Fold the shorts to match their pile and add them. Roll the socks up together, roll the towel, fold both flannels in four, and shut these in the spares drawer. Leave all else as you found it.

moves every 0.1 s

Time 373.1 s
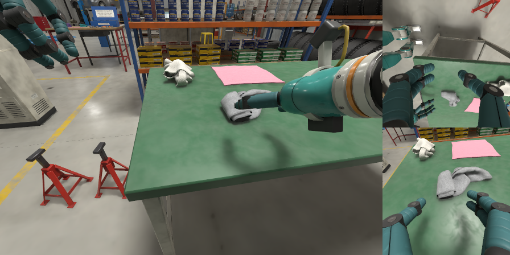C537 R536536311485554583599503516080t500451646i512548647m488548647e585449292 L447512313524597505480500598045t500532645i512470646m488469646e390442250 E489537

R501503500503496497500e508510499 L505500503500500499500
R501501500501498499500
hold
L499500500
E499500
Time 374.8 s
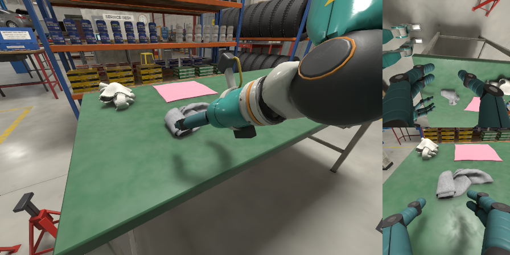C531 R504540318455552573585500552080t500451646i512548647m488548647e559454317 L420514290521597513448500585045t500532645i512470646m488469646e388445212 E468531

R497503503
R495505506e504508501
R494507508501500501500e509513502
R493508509e510516502
R492508510501500501500e509514501
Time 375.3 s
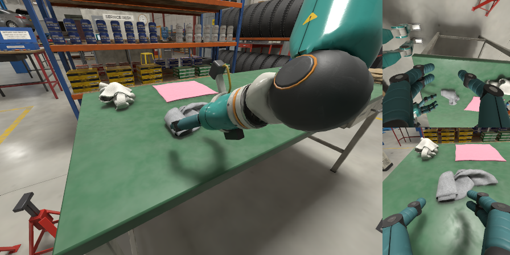C531 R501543322455551573585500552080t500451646i512548647m488548647e561459318 L420514290521597513448500585045t500532645i512470646m488469646e388444212 E468531

R492509510e504512500
R492508511501500501500e498507500
R492510511
R493509511
R493508511e502508500
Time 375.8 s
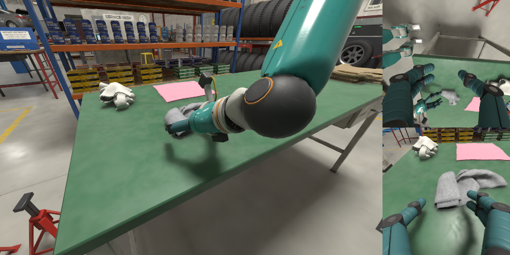C531 R497548329455550574585500552080t500451646i512548647m488548647e561464318 L420514290521597513448500585045t500532645i512470646m488469646e388445212 E468531

R493508510e507512500
R494508510e504510500
R495507509
R495505508
R497503505
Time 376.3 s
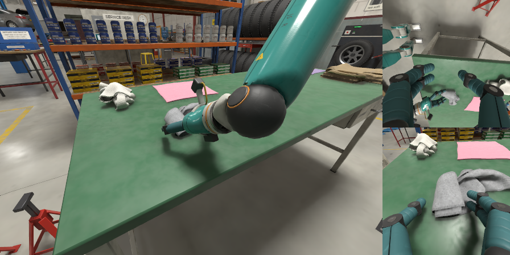C531 R494551334455550574586500552080t500451646i512548647m488548647e562468318 L420514290521597513448500585045t500532645i512470646m488469646e388445212 E468531

R499501501
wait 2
Rt500505500i500496500m500496500
Rt500506500i500495500m500495500
Ri500495500
Ri500495500m500495500
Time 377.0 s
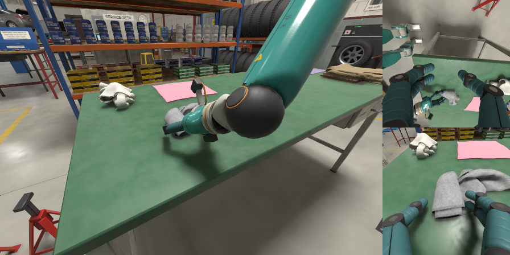C531 R494551334455550574585500552071t500456646i512544647m488544647e562468318 L420514290521597513448500585045t500532645i512470646m488469646e388444212 E468531

Rt500504500i500495500m500495500
Rt500504500i500495500m500495500
Rt500504500i500495500m500495500
Rt500505500i500495500m500495500
Rt500505500i500495500m500495500
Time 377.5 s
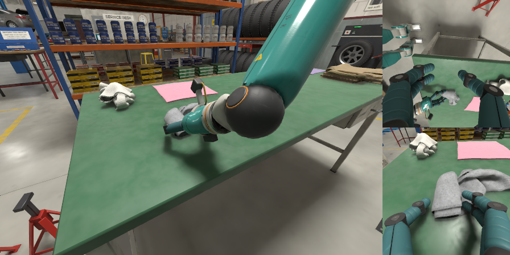C531 R494551334455550574585500552059t500461646i512537647m488538647e562468318 L420514290521597513448500585045t500532645i512470646m488469646e388445212 E468531

Rt500505500i500495500m500495500
Rt500505500i500495500m500495500
Rt500505500i500495500m500495500
Rt500505500i500495500m500495500
Rt500505500i500495500m500495500
